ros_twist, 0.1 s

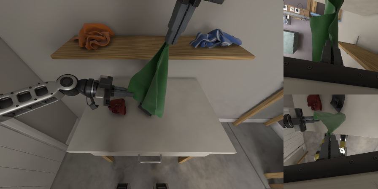R 371 -70 1256, 9 19 -98, 26 -95 -17, 2. L 389 46 1046, 10 -95 -29, 99 10 1, 3. Base. Head 0 49. Camera 118 0 1345, 66 0 -75, 0 -100 0

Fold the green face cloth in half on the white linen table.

right_twist: {linear: {x: -0.010, y: 0.034, z: -0.037}, angular: {x: -0.05, y: -0.12, z: 0.51}}
right_gripper: {position: 0.003}
left_twist: {linear: {x: -0.014, y: 0.103, z: 0.022}, angular: {x: 0.33, y: 0.05, z: -0.02}}
left_gripper: {position: 0.000}
cmd_vel: {linear: {x: 0.000, y: 0.000}, angular: {z: 0.00}}
head: {pan: 0.00, tilt: 0.00}
